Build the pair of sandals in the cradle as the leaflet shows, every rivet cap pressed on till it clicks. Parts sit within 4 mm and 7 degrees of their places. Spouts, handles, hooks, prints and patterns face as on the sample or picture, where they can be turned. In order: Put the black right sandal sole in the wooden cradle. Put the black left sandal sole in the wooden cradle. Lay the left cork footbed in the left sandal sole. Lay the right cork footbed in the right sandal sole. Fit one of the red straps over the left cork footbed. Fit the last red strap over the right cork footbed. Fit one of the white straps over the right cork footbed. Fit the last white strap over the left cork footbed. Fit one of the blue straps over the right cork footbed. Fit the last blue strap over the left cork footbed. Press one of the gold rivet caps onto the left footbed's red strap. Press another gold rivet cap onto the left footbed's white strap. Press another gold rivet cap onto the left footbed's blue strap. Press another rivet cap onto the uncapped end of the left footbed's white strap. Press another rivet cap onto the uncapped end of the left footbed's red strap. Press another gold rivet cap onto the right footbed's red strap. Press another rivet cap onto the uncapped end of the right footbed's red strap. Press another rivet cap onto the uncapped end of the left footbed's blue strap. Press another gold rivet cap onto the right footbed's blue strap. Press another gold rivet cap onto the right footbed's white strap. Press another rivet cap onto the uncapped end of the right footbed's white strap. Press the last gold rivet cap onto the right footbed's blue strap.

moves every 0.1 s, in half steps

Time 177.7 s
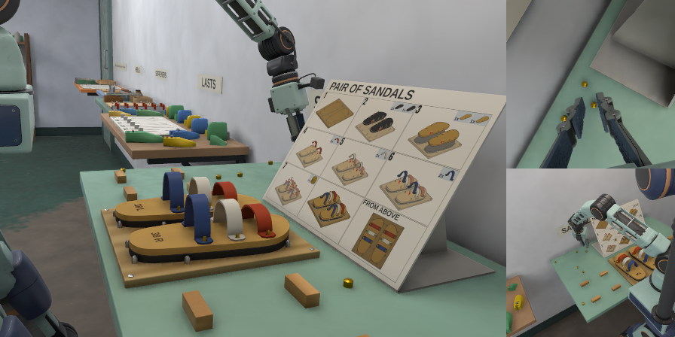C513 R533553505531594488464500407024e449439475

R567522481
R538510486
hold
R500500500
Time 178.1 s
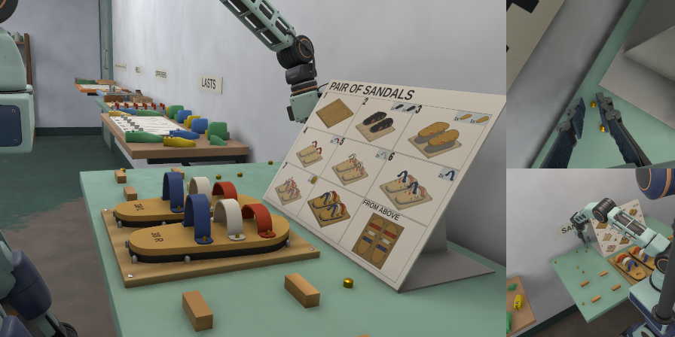C513 R543556503532594488465500406024e454446473

hold
hold
R500502498
R500510498
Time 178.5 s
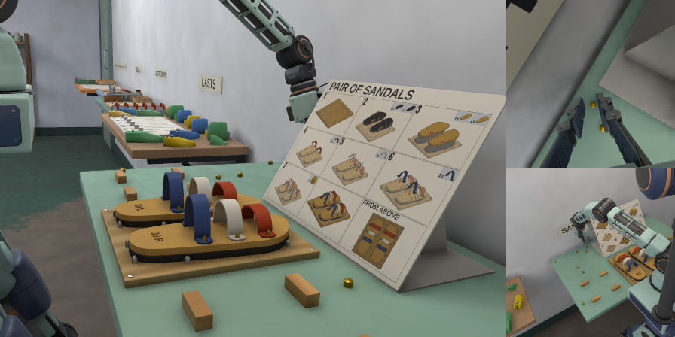C513 R542556503532594489465501406024e454445473

R500520498
R500526500
R500526500
R500524500
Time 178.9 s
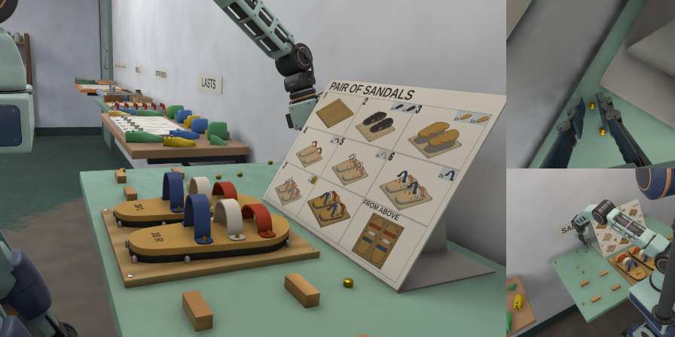C513 R542561503532594488465500406024e455449474

R500518500
R500508500
hold
R500500500500500500476
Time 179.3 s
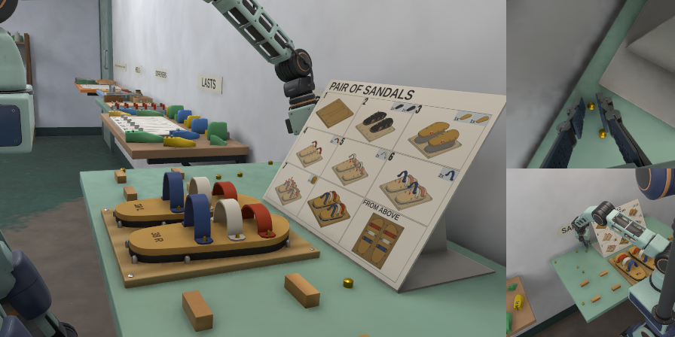C513 R542563503532594488465500406024e455450474

hold
hold
hold
hold
